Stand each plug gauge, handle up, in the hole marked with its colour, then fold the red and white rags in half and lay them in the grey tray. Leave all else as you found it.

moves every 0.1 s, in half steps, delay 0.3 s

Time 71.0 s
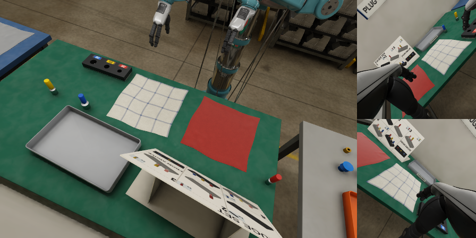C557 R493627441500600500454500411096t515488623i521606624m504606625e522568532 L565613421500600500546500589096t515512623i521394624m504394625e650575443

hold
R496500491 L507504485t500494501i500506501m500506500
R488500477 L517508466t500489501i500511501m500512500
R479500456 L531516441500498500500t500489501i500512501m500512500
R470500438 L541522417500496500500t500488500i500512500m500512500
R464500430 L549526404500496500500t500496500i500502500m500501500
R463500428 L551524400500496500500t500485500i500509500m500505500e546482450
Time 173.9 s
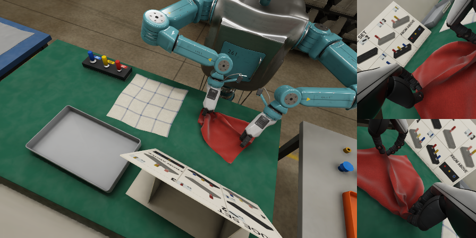C557 R550664368506599515465516408001t515531624i521545624m505549624e489597409 L585659336500600499569500573008t516459622i520444624m505428624e675599353

hold
hold
hold
R500484500498502501500 L499486498500498500500
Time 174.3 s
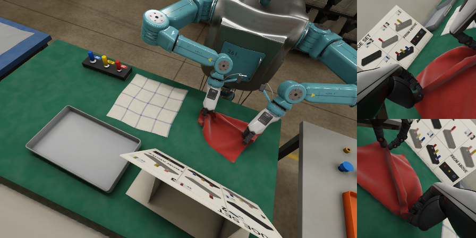C557 R550664368506599515465516408001t515531624i521545624m505549624e489597409 L586655336500600499569500573008t516459622i520444624m505428624e675597353

R497464500495506503500 L500472497e501480502
R495442496492510503500 L500458497500496500500e502470503
R494426495491514504500 L502450496500494500500
R491416494491516504500 L499442496500492500500
R491414494492514506500e509444506 L501438494498488501500
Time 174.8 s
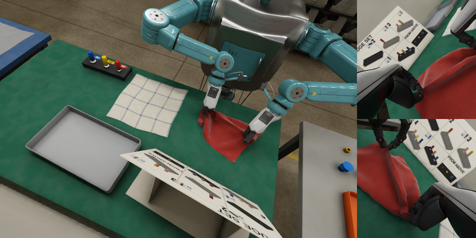C557 R550660368505599513463514408001t515531624i521545624m505549624e489595409 L585652335500600499568500573008t516459622i520444624m505428624e675595353

R489414488490512507500 L499436491497484502500
R486416483489510505500 L496434491495484503500
R479422473489506505500 L492434486497488502500
R472428464489500505500 L489436481497494502500e485466503
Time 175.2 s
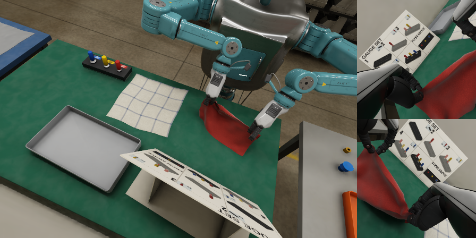C557 R549646367504600507454508412001t515531624i521545624m505549624e490585410 L586642335500600499564501577008t516459622i520444624m505428624e675589354

R466436453491494504500 L485440476495488503500
R464444447491490504500 L484442474491480504500
R459448443491488504500 L481446474489474505500
R459450443491486504500e487488519 L481450474489474505500
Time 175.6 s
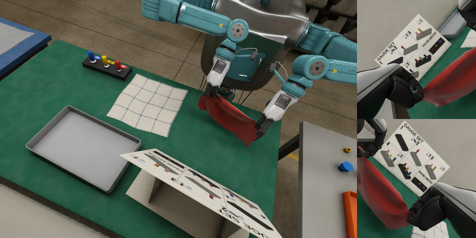C557 R544626361499600498449498414001t515531624i521545624m505549624e490577413 L584626331498600496556504583008t516459622i520444624m505428624e673582354

R460454445492486506500 L483456476491480504500
R466458448491488504500 L485460476495488503500
R474468460492490503500 L489468481497494502500
R480478472494492502500 L491478487
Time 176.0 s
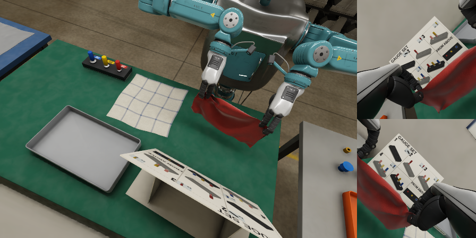C557 R535615349497600492457491410001t515531624i521545624m505549624e487574417 L580615326495599489541512590008t516459622i520444624m505428624e666577354

R490488485 L495488493e495488503
hold
hold
L500502500
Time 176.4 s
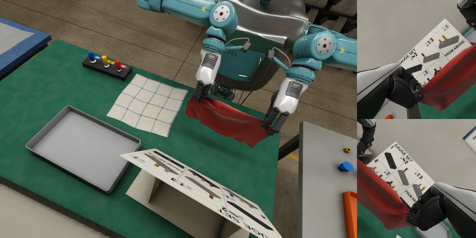C557 R529608340495599487464486408001t515531624i521545624m505549624e486574418 L578608321495599486535515592008t516459622i520444624m505428624e662574355

hold
hold
hold
hold
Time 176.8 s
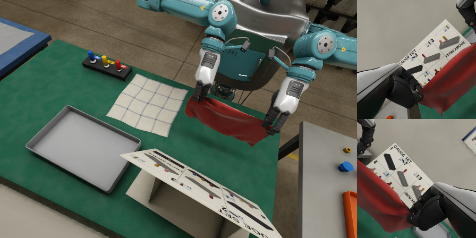C557 R529607340495599486465485408001t515531624i521545624m505549624e486573418 L578607321495599486536515592008t516459622i520444624m505428624e662573355

hold
hold
hold
hold
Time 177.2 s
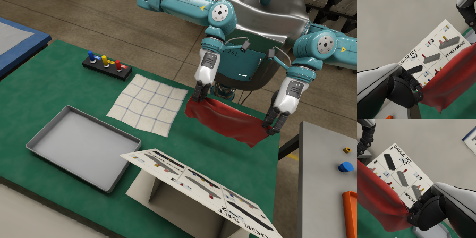C557 R529607340495599486465485408001t515531624i521545624m505549624e486573418 L577607321495599486536515592008t516459622i520444624m505428624e662573355

hold
hold
hold
hold
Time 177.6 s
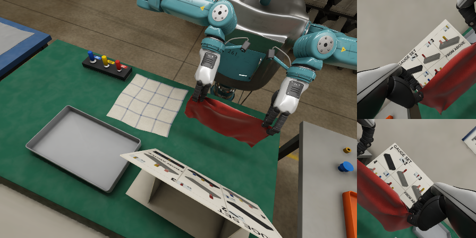C557 R529607340495599486465485408001t515531624i521545624m505549624e486573418 L577607321495599486536515592008t516459622i520444624m505428624e662573355

hold
hold
hold
B500498500
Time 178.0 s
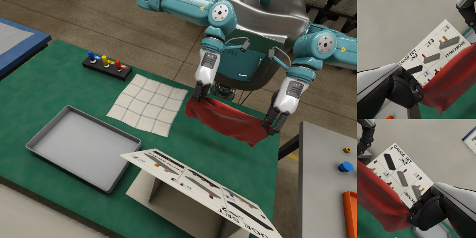C557 R529607340495599486465485408001t515531624i521545624m505549624e486573418 L577607321495599486536515592008t516459622i520444624m505428624e662573355

B502492499
B504482499
R494502499500500500500 B506472498
B507462497
B509454496
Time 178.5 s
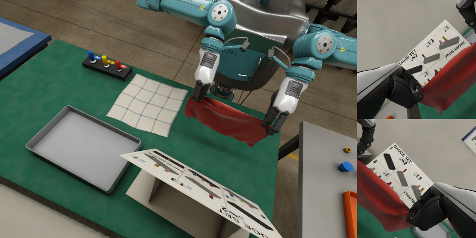C557 R528607340495599486465485408001t515531624i521545624m505549624e484573418 L577607321494599486536515592008t516459622i520444624m505428624e661573355

B510447496
B511442496
R498500501 B512439496
B513436496
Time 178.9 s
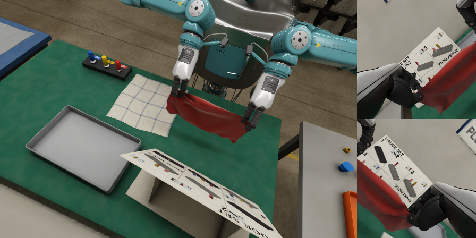C557 R511607343494599486464485408001t515531624i521545624m505549624e468573422 L559607324494599486536515592008t516459622i520444624m505428624e644573357

B513435495
B513436495
B512438495
B511442496
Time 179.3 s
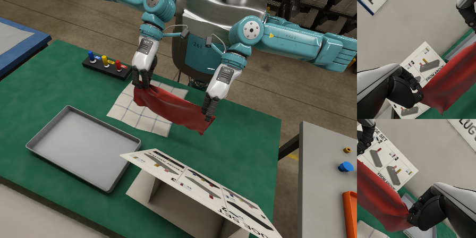C557 R482607349494599486463485408001t515531624i521545624m505549624e441573428 L530607329494599486538515591008t516459622i520444624m505428624e616573361

B510448496
B509454497
B508462497
B506471498
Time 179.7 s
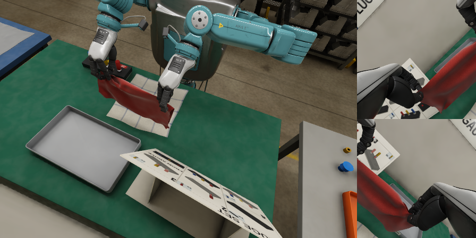C557 R455607355494599486461485409001t515531624i521545624m505549624e412573435 L503607335494599486539515591008t516459622i520444624m505428624e586573366

B504480498
B502490499
hold
hold
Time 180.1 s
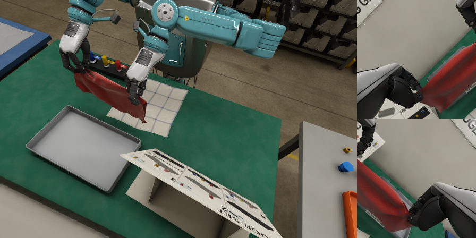C557 R433607360494599486460485409001t515531624i521545624m505549624e394573440 L481607339494599486540515590008t516459622i520444624m505428624e568573369

B500500500
hold
hold
hold
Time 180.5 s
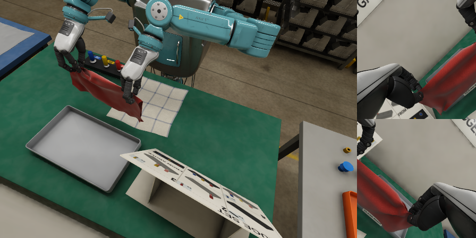C557 R431607360494599486460485409001t515531624i521545624m505549624e392573441 L479607340494599486540515590008t516459622i520444624m505428624e565573369

hold
hold
hold
hold
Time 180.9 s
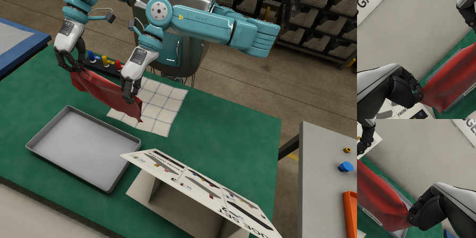C557 R431607360494599486460485409001t515531624i521545624m505549624e392573441 L479607340494599486540515590008t516459622i520444624m505428624e565573369

hold
hold
hold
R488506479497500502500 L489506481497500502500
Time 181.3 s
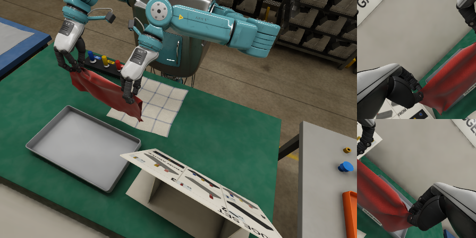C557 R431607360494599486460485409001t515531624i521545624m505549624e392573441 L479607340494599486540515590008t516459622i520444624m505428624e565573369

R472512454492500503500 L474512457492500503500
R457520430491500504500 L459520436491500504500
R448524417486500505500 L451524422487500507500
R446524411485500506500e513526476 L448526414485500506500e450526489
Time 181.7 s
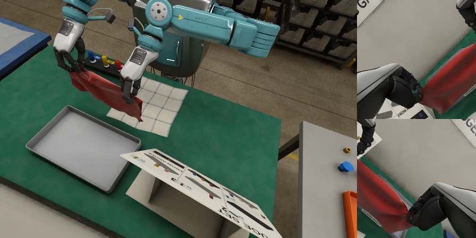C557 R430607359494599486460484410001t515531624i521545624m505549624e392574440 L478608338493599485540516590008t516459622i520444624m505428624e564573369

R445524409485500506500e517524473 L447526412485500506500e447524494
R445524409483500507500e522528469 L446524414486500508500e442526495
R443526410484500509500 L446526414484500509500e440530499
R446530414486500508500 L447530415483500507500
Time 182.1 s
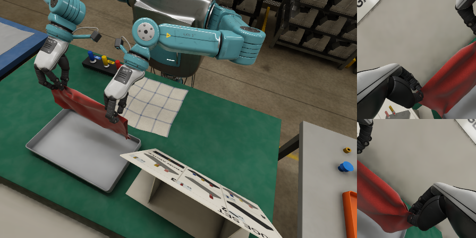C557 R420612342490597478461476411001t515531624i521545624m505549624e394580436 L468612322490597477539525589008t516459622i520444624m505428624e555578367

R450534420485500506500t501510498 L451534422485500506500
R463550438488500504500 L463550438489500505500
R475564459492500503500 L475562459493500505500
R489570481 L490570480
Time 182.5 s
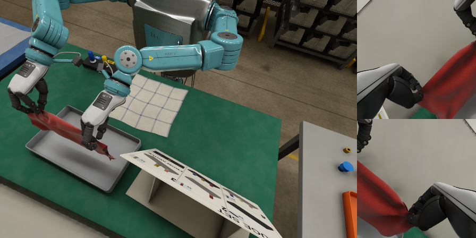C557 R408618323486594469462465414001t515531624i521545624m505549624e400586428 L457618304486594468538535586008t516459622i520444624m505428624e542584367

R499568498500500500500t501510497m500498499 L498568497500500500500
R508562514506500498500e489520505 L506562515503500498500e509520499
R513554528508500497500 L513554528508500497500
R517546537509500496500 L518548536512500496500
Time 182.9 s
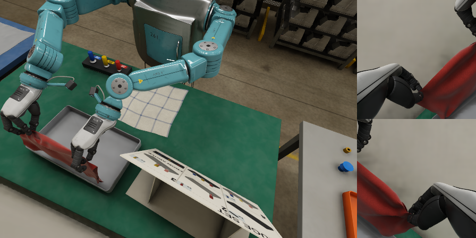C557 R402630313484592464463460416001t515531624i521545624m505549624e405595423 L451630294484592464537540584008t516459622i520444624m505428624e533594367

R519544540511500495500 L519546540514500495500
R517544542513500493500 L517544542513500493500
R517544542513500493500 L517542542511500495500
R517542542513500493500 L519542540511500495500
